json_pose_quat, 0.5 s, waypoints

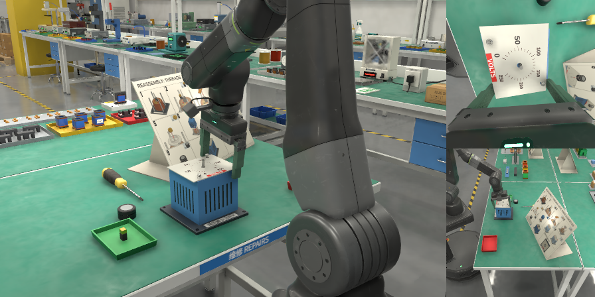R 335 -343 119, 11 -12 -99, 80 -58 16, 109. Base. Camera 86 553 469, 25 -91 -32, -96 -26 1
{"arm": {"position": [0.335, -0.343, 0.119], "rotation": [0.078, 0.887, 0.454, 0.021], "gripper": 0.109}, "base": [0.000, 0.000, 0.000]}

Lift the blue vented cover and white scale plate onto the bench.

{"arm": {"position": [0.335, -0.342, 0.129], "rotation": [0.081, 0.887, 0.455, 0.012], "gripper": 0.101}}
